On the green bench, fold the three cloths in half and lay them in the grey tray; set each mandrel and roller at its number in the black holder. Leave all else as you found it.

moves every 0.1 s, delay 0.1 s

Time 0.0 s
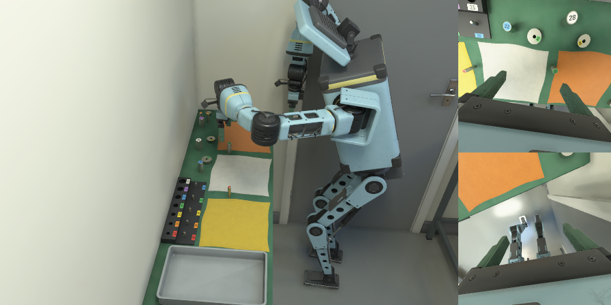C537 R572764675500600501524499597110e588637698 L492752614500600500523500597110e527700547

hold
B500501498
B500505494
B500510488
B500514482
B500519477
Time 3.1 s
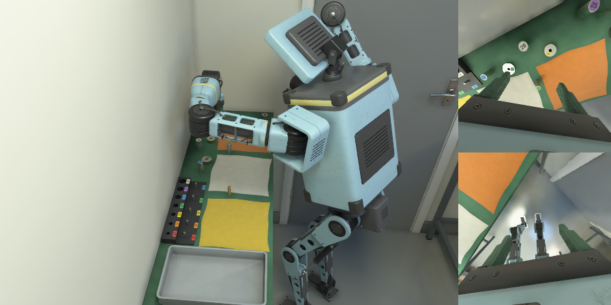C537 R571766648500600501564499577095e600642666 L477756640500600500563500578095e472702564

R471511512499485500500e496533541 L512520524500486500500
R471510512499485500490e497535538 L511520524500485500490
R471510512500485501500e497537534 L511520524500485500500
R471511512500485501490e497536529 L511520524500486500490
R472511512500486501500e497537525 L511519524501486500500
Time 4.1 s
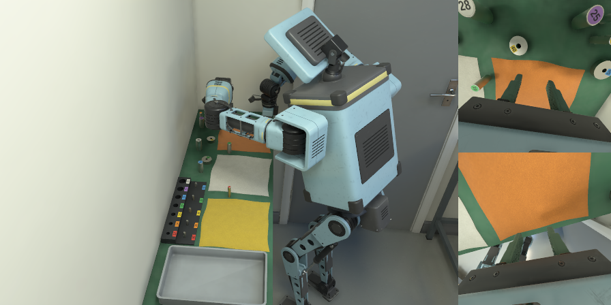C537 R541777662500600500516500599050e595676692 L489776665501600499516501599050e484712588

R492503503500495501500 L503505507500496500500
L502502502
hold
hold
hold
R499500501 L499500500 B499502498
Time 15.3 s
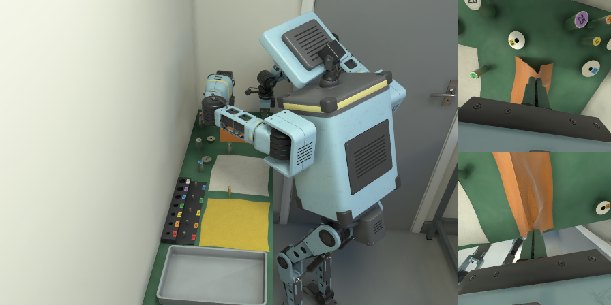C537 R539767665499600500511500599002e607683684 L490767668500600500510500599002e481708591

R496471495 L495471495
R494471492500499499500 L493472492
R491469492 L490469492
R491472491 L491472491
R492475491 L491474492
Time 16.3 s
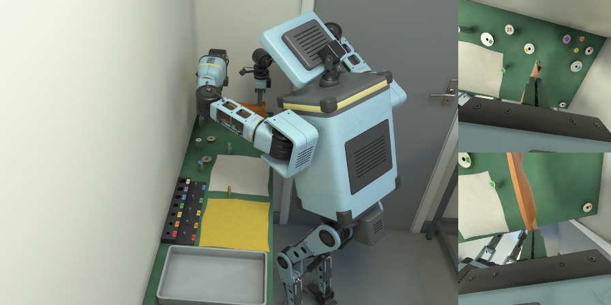C537 R532740658500600500510500599002e604670677 L483740661500600500510500599002e477695585

hold
hold
hold
hold
hold
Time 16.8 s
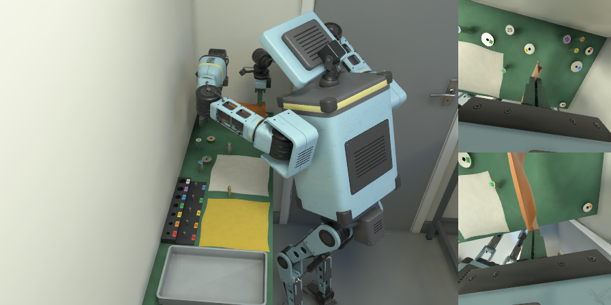C537 R532740659500600500510500599002e604670677 L483740661500600500510500599002e477695585

hold
hold
hold
hold
hold
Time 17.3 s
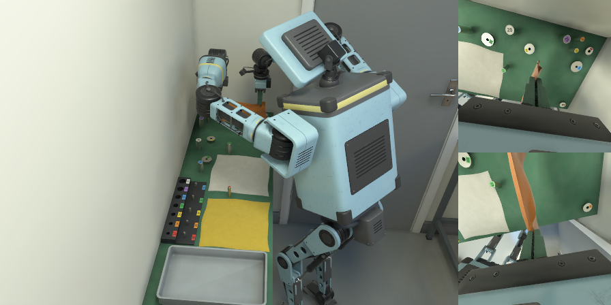C537 R532740659500600500510500599002e604670677 L483740661500600500510500599002e477695585

hold
hold
hold
hold
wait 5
B499501500
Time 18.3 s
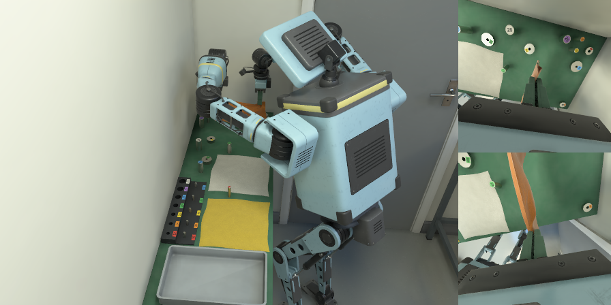C537 R532740659500600500510500599002e604670678 L483740661500600500510500599002e477695585

B496503500
B491508500
B485514500
R500499497 B480519500
B475524500
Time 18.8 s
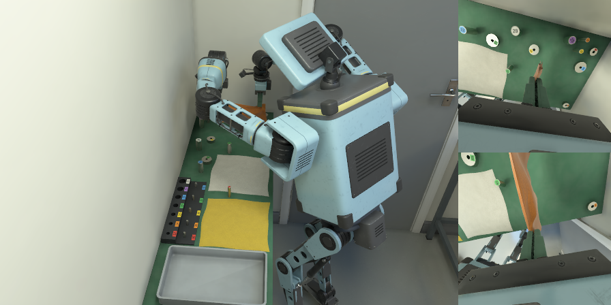C537 R531740653500600500510500599002e604670673 L483740655500600500510500599002e476695580

B471528499
B467530499
B465532500
B463534500
B462536499
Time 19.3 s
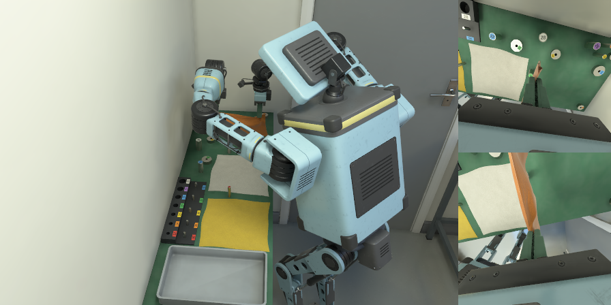C537 R529740628500600500510500599002e602670650 L481740631500600500510500599002e474695558

B461536499
B462535500
B464534500
B466532499
B469529499
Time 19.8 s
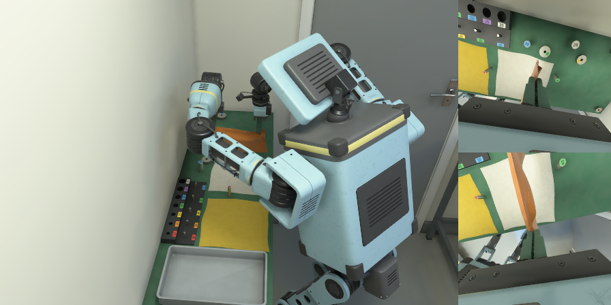C537 R527740600500600500511500599002e600670621 L479740602500600500511500599002e472695529

B473525500
B478521500
B483516500
B488511500
B493506500
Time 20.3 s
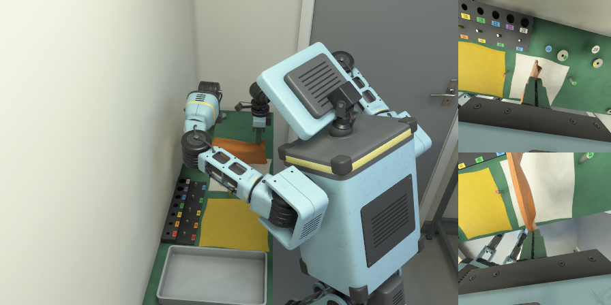C537 R525740582500600500511500599002e598670602 L477740585500600500511500599002e470695510

hold
B500501500
B499501500
B498502500
B497503500
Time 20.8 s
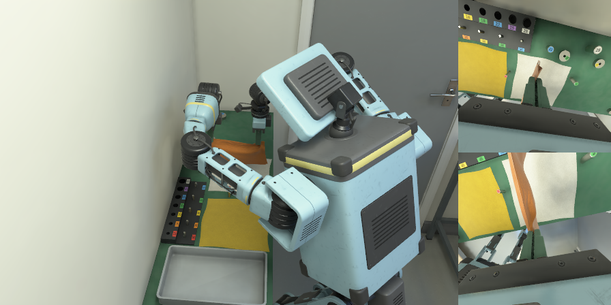C537 R525740581500600500511500599002e598670600 L477740584500600500511500599002e470695508

B496503500
B496504500
B496504500
B495505500
B494505500
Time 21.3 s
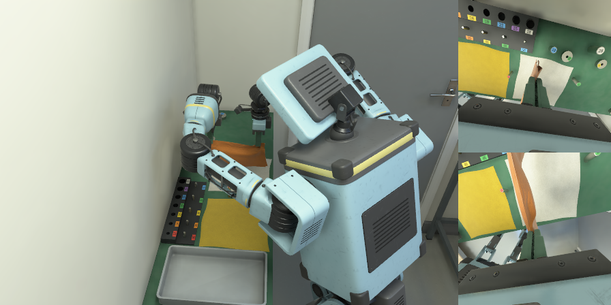C537 R525740578500600500511500599002e598670597 L477740581500600500511500599002e470695505

B494506500
B494506500
B493506500
B493506500
B493507499
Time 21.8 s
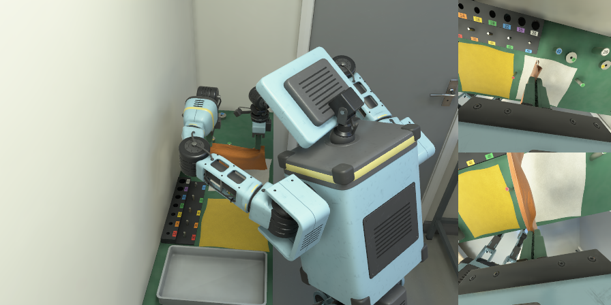C537 R525740573500600500511500599002e597670592 L476740576500600500511500599002e469695501

B493507499
B492507500
B492507500
B492507500
B492507500
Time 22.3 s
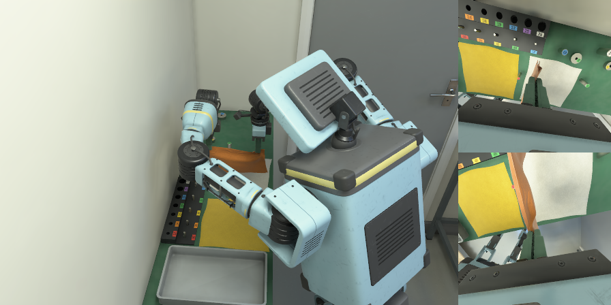C537 R524740568500600500511500599002e597670587 L476740570500600500511500599002e469695495

B493507500
B493507500
B493507500
B493507500
B493506500
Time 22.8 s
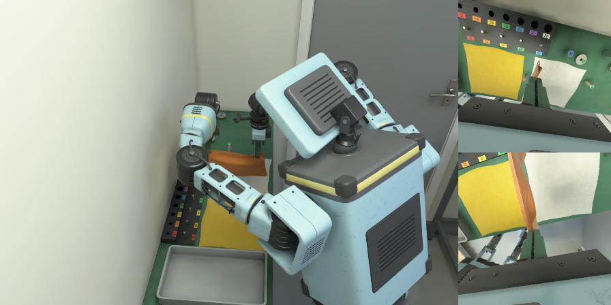C537 R524740561500600500511500599002e596670580 L475740564500600500511500599002e468695488

B493506500
B494506500
B495505500
B495504500
B496504500
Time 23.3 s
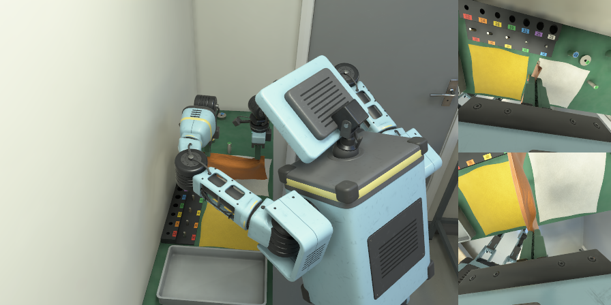C537 R523740557500600500511500599002e596670576 L475740560500600500511500599002e468695485

B496504500
B497503500
B497502500
hold
B499501500
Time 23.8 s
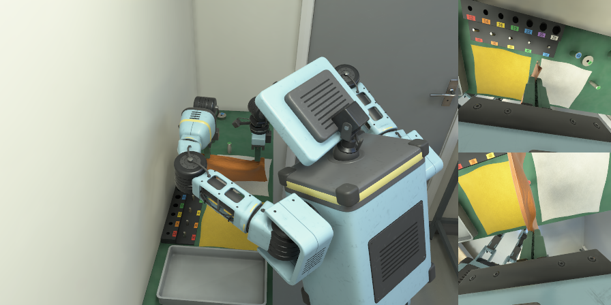C537 R523740555500600500511500599002e596670574 L475740558500600500511500599002e467695482

hold
hold
hold
hold
hold
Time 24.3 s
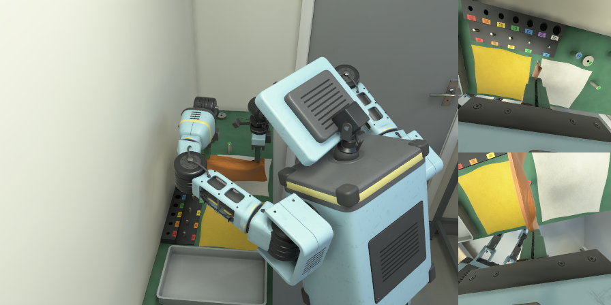C537 R523740555500600500511500599002e596670573 L475740558500600500511500599002e467695482

hold
hold
R500500500 L500500500
hold
hold
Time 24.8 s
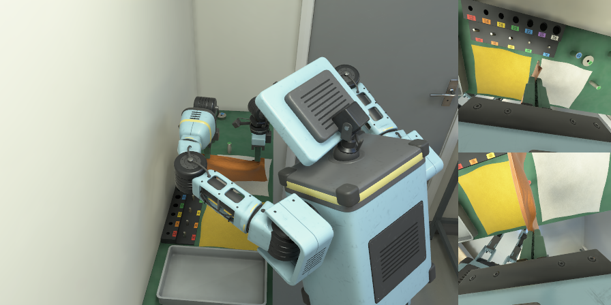C537 R523740555500600500511500599002e596670573 L475740558500600500511500599002e467695482

hold
hold
hold
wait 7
B493499501
B478497502
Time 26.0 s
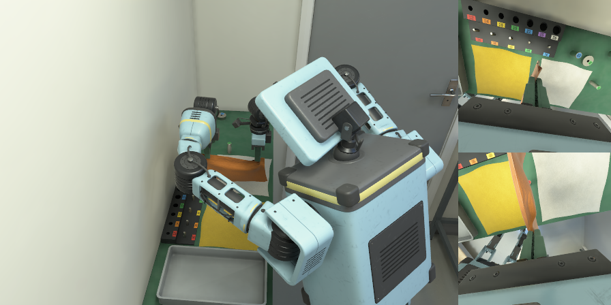C537 R523740555500600500511500599002e596670573 L475740558500600500511500599002e467695482

B464495502
B456495503
B458495503
B469496502
B486498501
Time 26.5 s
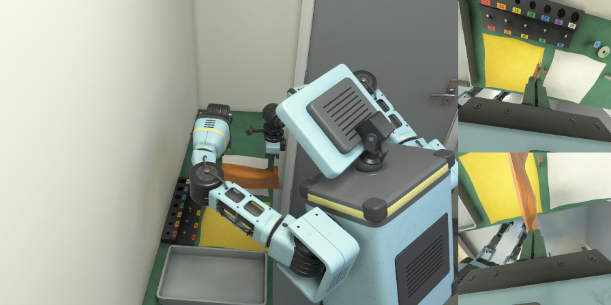C537 R537739539500600500510500600002e610670558 L489739541500600501510499600002e482695465

B496502500
B495508500
B487514500
B479520500
B474524500
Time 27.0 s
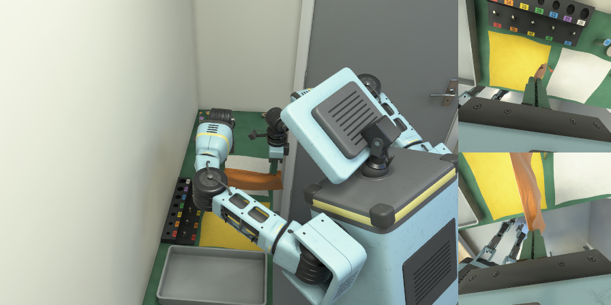C537 R537741536500600499510501600002e610670554 L488741538501600499510501600002e482695461

B470528500
B467531500
B464534500
B463535500
B463535501
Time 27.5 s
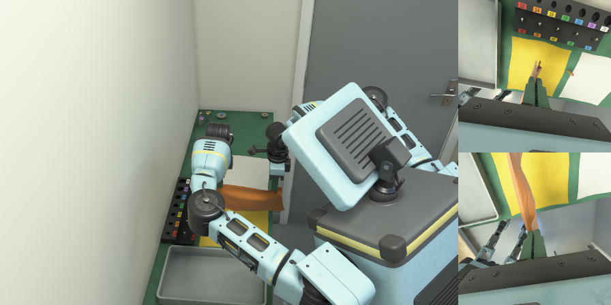C537 R535740512500600500510500600002e607670530 L487740514500600500510500600002e480695438

B464534501
B466532500
B470529500
B473525500
B478521500
